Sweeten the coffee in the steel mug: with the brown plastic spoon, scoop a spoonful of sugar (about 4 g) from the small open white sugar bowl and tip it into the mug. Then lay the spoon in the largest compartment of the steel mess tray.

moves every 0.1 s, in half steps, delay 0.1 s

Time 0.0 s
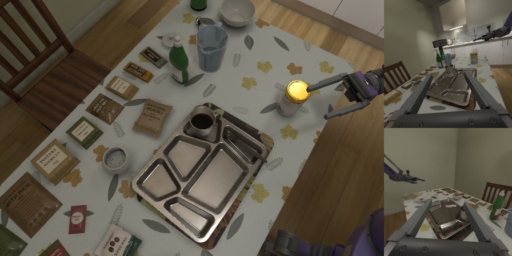C566 R588661339406507468468505595080e637594287 L498671239517507598598511482080e567606181

hold
R500494500 L499494501
R499478501e500480500 L499478501e499478501
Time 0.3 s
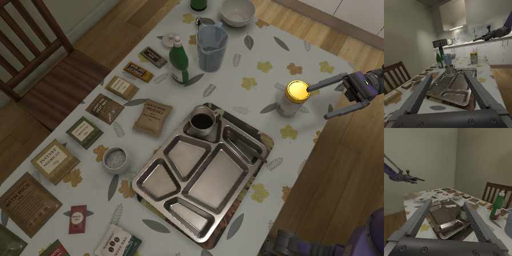C566 R588661339406507468468505595080e637593286 L498670239517507598598511482080e567606181

R496460501e498460504 L497458500e493458501
R496450501e497448506 L496448501e490444501
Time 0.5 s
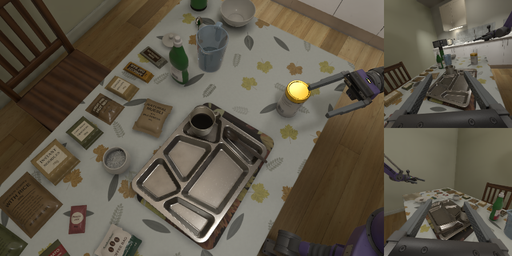C566 R588655339406507468468505595080e636589286 L498665239517507598598511482080e567601181

R496454501500500500500e498450507 L494454503500500500500e487446501
R500460500e498452515 L500462500e482450501
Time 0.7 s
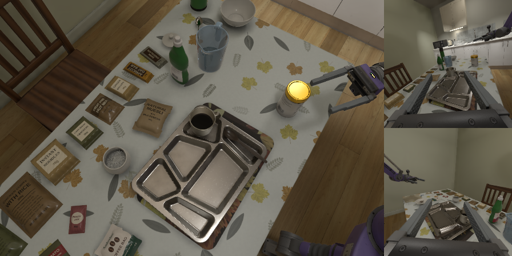C566 R587651339406507468468505595080e636584286 L497661239517507598598511483080e566595181

R504476499e500460524 L506478497e476458500
R504496499 L506498497
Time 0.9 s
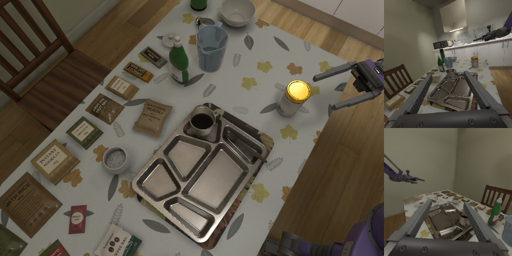C566 R588648339406506468468505595080e636579289 L498658239517507598598512483080e563591181

R503504500
hold
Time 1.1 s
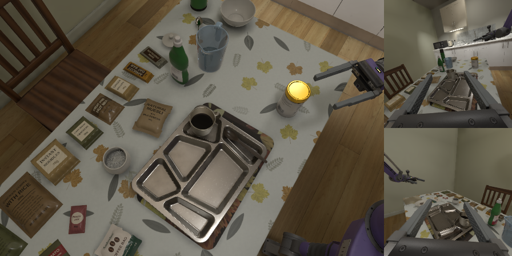C566 R588649339406507468468505595080e636579290 L498659239517507598598511483080e562590181

hold
hold
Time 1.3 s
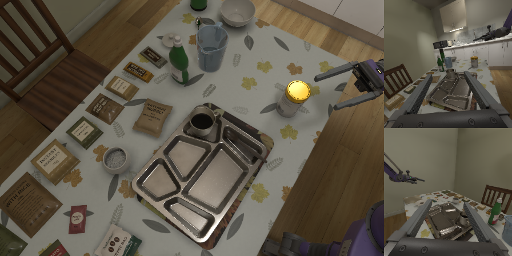C566 R589648339406506468468505595080e636579290 L499658238517507598598512483080e563590181

R489508499513496499500
R485516498530490500500
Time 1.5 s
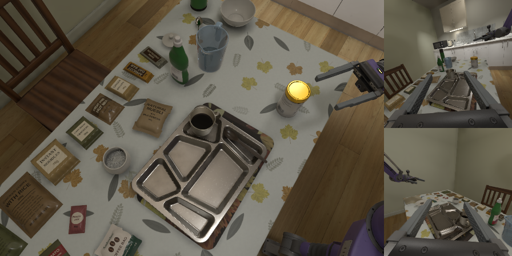C566 R587649339406508467467502594080e636579290 L498659239517507598598511482080e563590181

R486520497541486500500
R485522495548482502500
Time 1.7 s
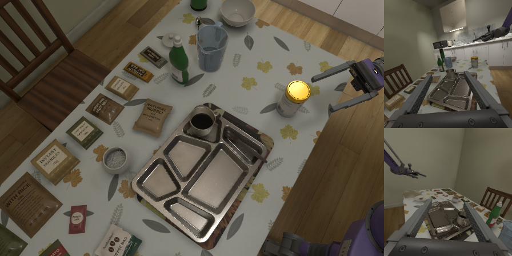C566 R586652338408514463461484591080e635579290 L498658239517507598598511482080e563590181

R478528493558476504500
R473532495565472506500
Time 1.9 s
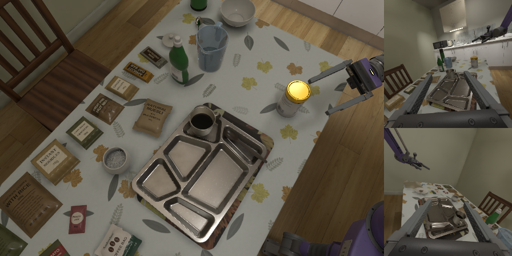C566 R584654338411519459455469584080e634579290 L498658239517507598598511482080e563590181

R473534495566468507500
R475534493566464510500
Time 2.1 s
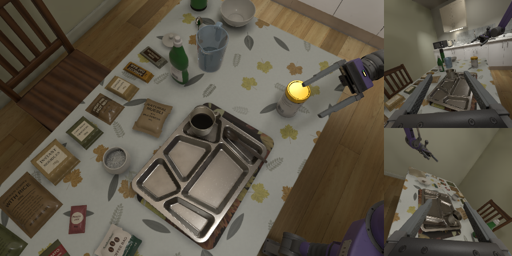C566 R581658337415527455447449568080e633579290 L498658239517507598598511482080e563590181

R476534495565460511500
R476532495563458513500
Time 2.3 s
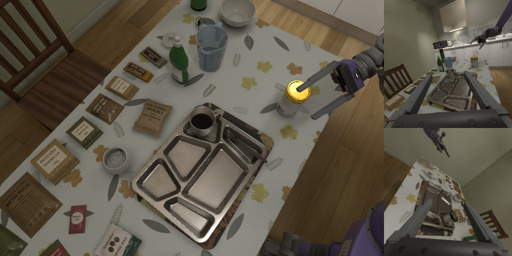C566 R578662336422537449441430539080e632580290 L498658239517507598598511482080e563590181

R476532495562456514500
R478532496560454515500
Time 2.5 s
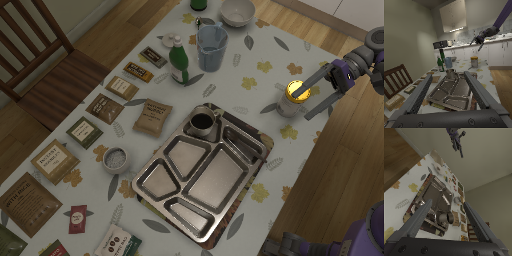C566 R576665336427542446440422519080e630580290 L498658239517507598598511482080e563590181

R478532496557452518500
R478532496554450518500
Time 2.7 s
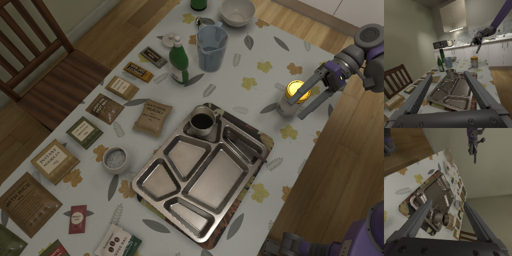C566 R573668335434549444445417492080e629580291 L498658239517507598598511482080e563590181

R479532495553448519500
R480530496549444521500
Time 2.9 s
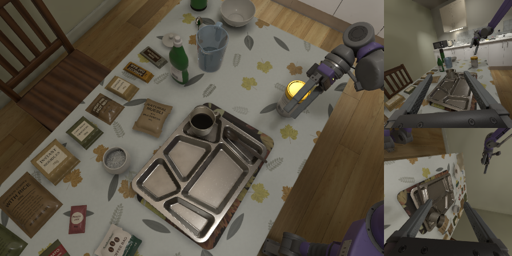C566 R571672335441556442455417466080e627581291 L498658239517507598598511482080e563590181

R480530496546442520500
R479530498544442522500
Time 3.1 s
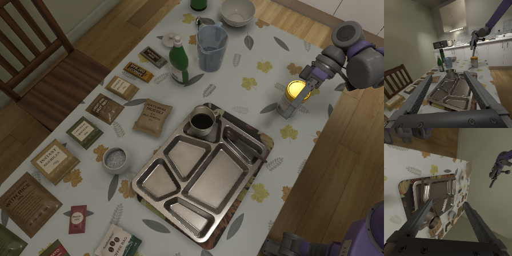C566 R569675334449562440471422444080e625582292 L498658239517507598598511482080e563590181

R479528498543440523500
R480528496540438523500
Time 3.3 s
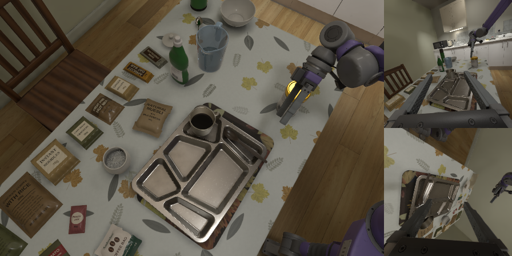C566 R566679334459569440497433426080e623582293 L498658239517507598598511482080e563590181

R480528496536436521500
R480530499535436520500
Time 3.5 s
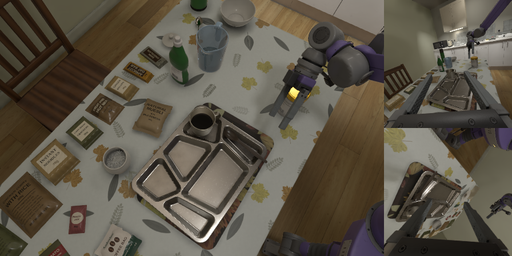C566 R565681334466572440515441421080e621583294 L498658239517507598598511482080e563590181

R480530499533434521500
R480528499529434523490
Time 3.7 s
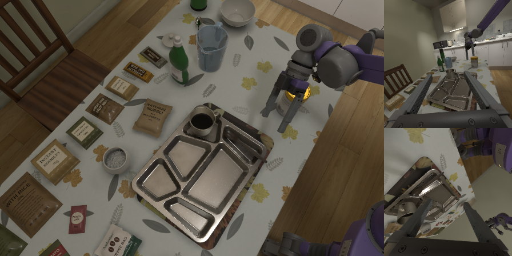C566 R562685334474577442539453421080e619584294 L498658239517507598598511482080e563590181

R480528499526432522500
R482530498525430521481
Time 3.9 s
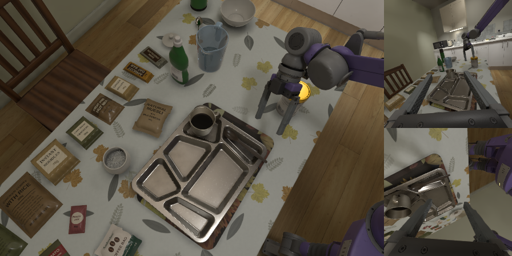C566 R560688334482581444561464429070e616585295 L498658239517507598598511482080e563590181

R482530498523430519500
R483530499520430519490
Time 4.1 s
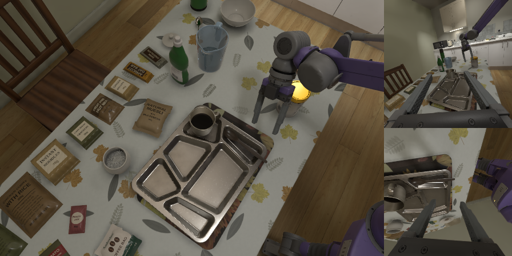C566 R558691333490584447580475445061e613586295 L498658239517507598598511482080e563590181

R485532498518428519500
R485534498516426518490
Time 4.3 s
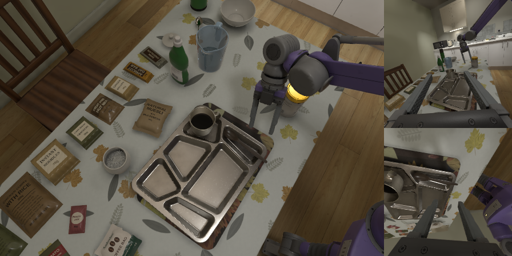C566 R557694333498587451593484467051e611588295 L498658239517507598598511482080e563590181

R485536498512426516500
R485540498511426515491
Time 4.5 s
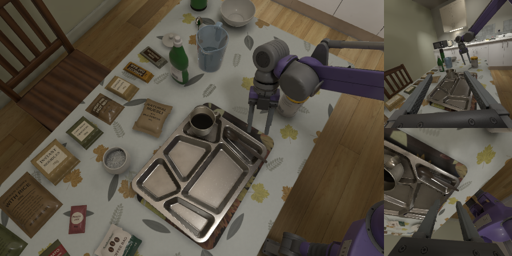C566 R555698333505590456599491493041e608589296 L498658239517507598598511482080e563590181

R489542497509426513500
R490544495508428512490
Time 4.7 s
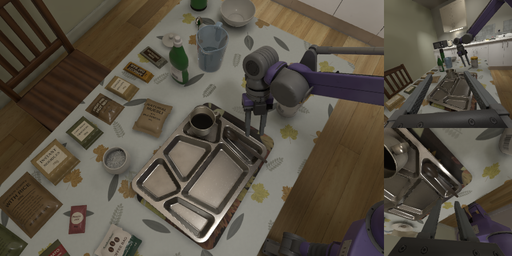C566 R554704332514592463596496527025e605591296 L498658239517507598598511482080e563590181

R493546493505434509500
R496548493504442507500
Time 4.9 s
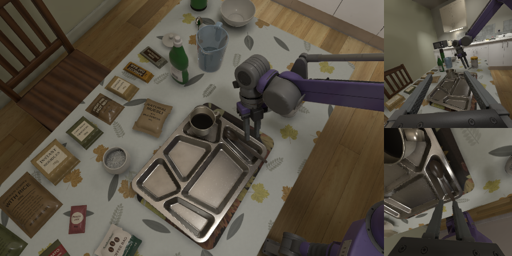C566 R553708332518593467590498544022e601593296 L498658239517507598598511482080e563590181

R502548493501454504500
R505544493500466503500
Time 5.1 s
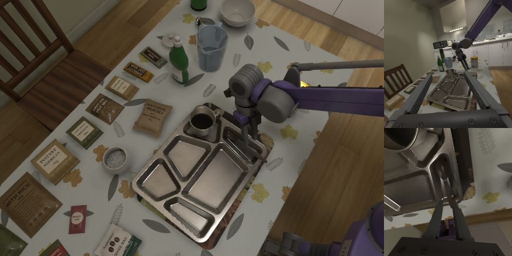C566 R553713331522593472581499559022e599595296 L498658239517507598598511482080e563590181

R506534492500478503500
R506524495501488501500
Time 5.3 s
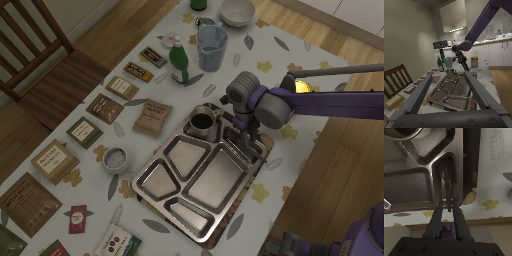C566 R554718330524594474574500567022e597596297 L498658239517507598598511482080e563590181

R503512497
hold
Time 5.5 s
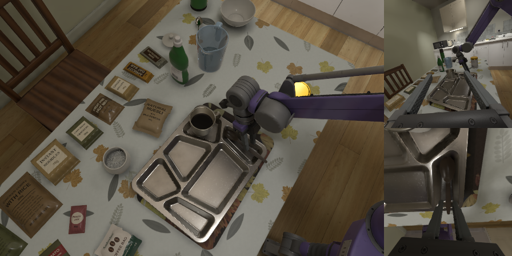C566 R554719330524594474573500568022e596597297 L498658239517507598598511482080e563590181

R500500500
hold
R501502499
R503510497500498500500
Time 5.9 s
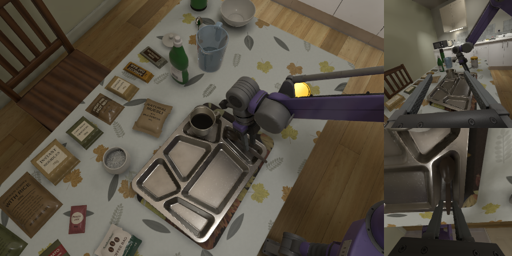C566 R554719330524594474574500568022e596597297 L498658239517507598598511482080e563590181

R503518494
R505524493
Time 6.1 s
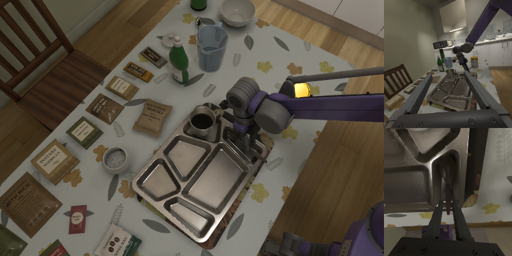C566 R555721329524594475573500568022e596597297 L498658239517507598598511482080e563590181

R505524493501500501500
R506520495
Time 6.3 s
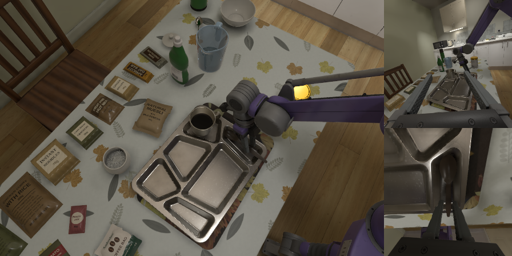C566 R555723329524594475573500568022e595598298 L498658239517507598598511482080e563590181

R504514496
hold
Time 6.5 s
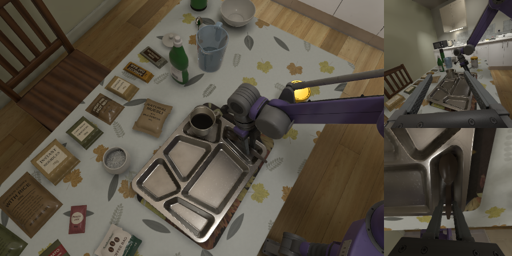C566 R556725328524594475573500568022e594599298 L498658239517507598598511482080e563590181

hold
R500500500500500500478
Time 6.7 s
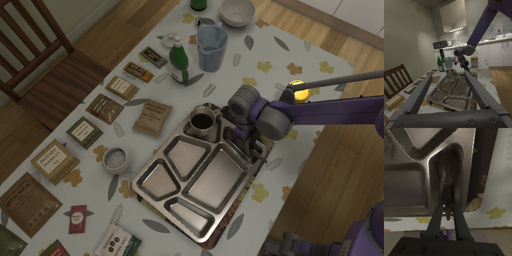C566 R556725328524594475573500568022e594599298 L498658239517507598598511482080e563590181

R500500500
hold
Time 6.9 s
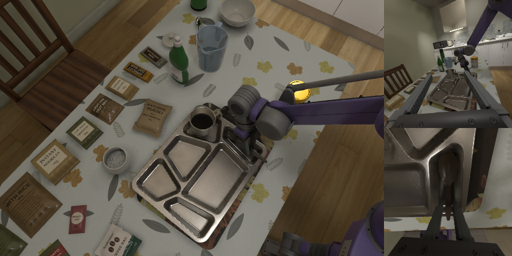C566 R556725328524594475573500568015e594599298 L498658239517507598598511482080e563590181

hold
hold
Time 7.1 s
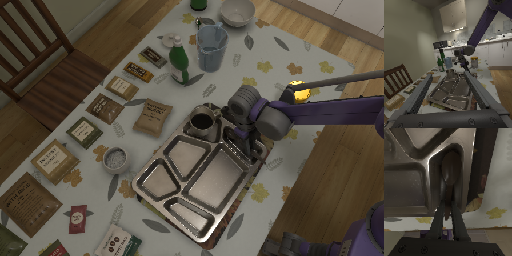C566 R556725328524594475573500568015e594599298 L498658239517507598598511482080e563590181

hold
R500484500499500499500
R500464500497500497500
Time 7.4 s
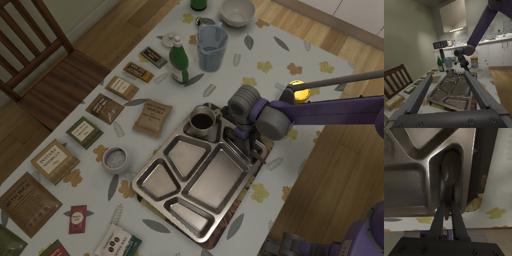C566 R556724328524594475573500568015e595598298 L498658239517507598598511482080e563590181

R499444499497500497500
R493432498494504497500
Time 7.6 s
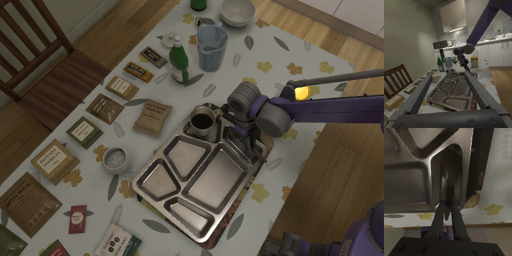C566 R555718328525593474573499568015e597596296 L498658239517507598598511482080e563590181

R473430495493514495500
R452436492490524492500
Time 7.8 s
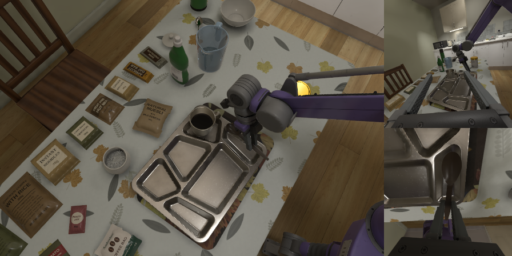C566 R553711327525592471576500565015e599594295 L498658239517507598598511482080e563590181

R434450490490530492500
R427462488490534492500
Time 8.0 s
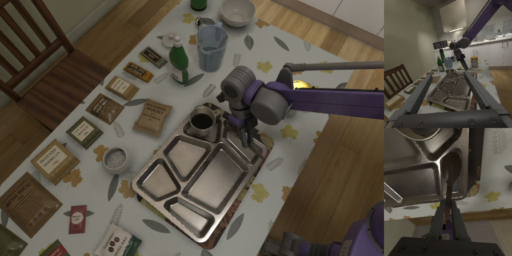C566 R546705326525590465583499556015e598595295 L498658239517507598598511482080e563590181

R427472488489536494500
R427478488487536495500
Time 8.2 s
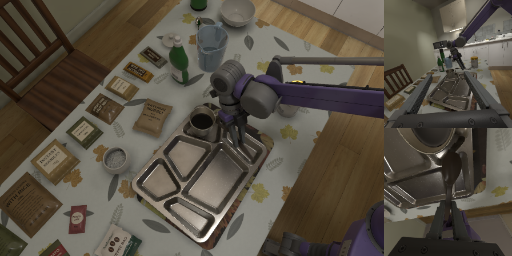C566 R539702325522588458589499545015e595597296 L498658239517507598598511482080e563590181

R427484488489536497500
R427486488489536497500
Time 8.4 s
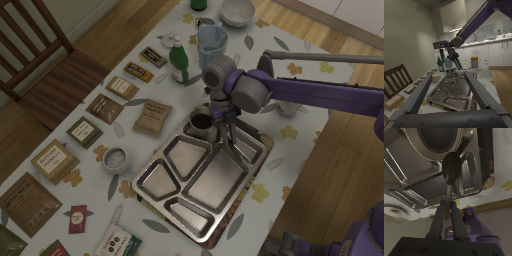C566 R529699323516585451595499530015e592600298 L498658239517507598598511482080e563590181

R426486487489536497500
R424488488490536498500
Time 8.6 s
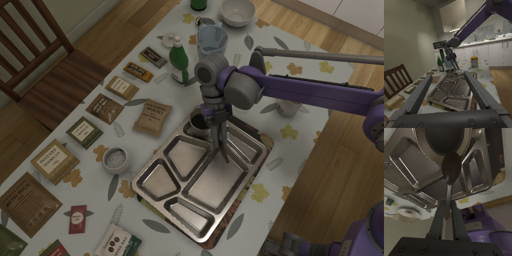C566 R523698322512584447598498520015e590603299 L498658239517507598598511482080e563590181

R423488489489536499500
R424490491489538502500
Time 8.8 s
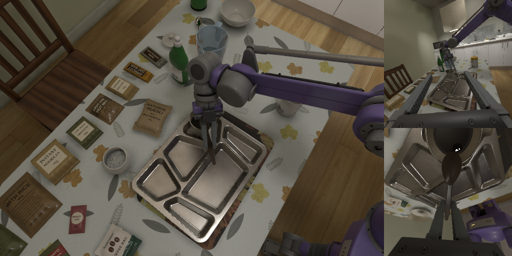C566 R513696321504581441600498504015e587606301 L498658239517507598598511482080e563590181

R424490491489538502500
R424490491489536502500
